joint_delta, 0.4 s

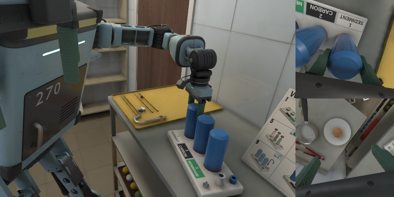R joints 15 134 31 119 140 -87 41, 320 -290 431, 0 0 -100, 0 100 0, 110. L joints 100 50 -88 104 -96 87 -93, 479 260 135, 0 0 -100, -55 83 0, 58. Torso joints 472. Base. Camera 500 -466 536, -25 86 -44, 95 30 4

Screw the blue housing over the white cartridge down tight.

L500500500501500500485515 B500500500
